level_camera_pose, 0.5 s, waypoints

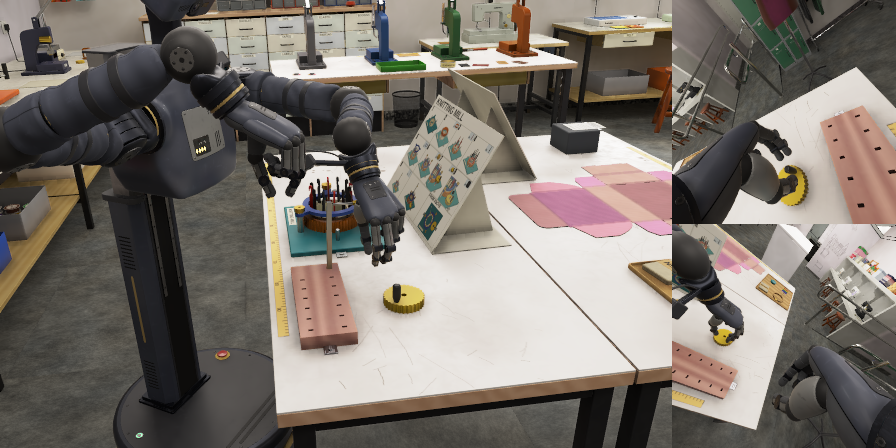R -92 310 815, 0 100 0, 100 0 -1, 4, tips 15 33 125, 16 61 125, 6 43 74, -10 40 66, -21 39 59. L 53 509 984, 2 100 1, -42 -1 91, 28, tips 15 -25 124, 23 -68 125, 6 -69 125, -10 -40 67, -21 -39 60. Base. Camera 629, -1 41 91, 100 3 0
R477578454500600500600500499004t500500500i500500500m500500500r500500500l500500500 L513627496502600501458499591028t500500500i500500500m500500500r500500500l500500500 B500500500

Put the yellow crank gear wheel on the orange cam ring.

Rt500499500i499500500r500501499l500500499 L524637494500600500436500576028m500501501
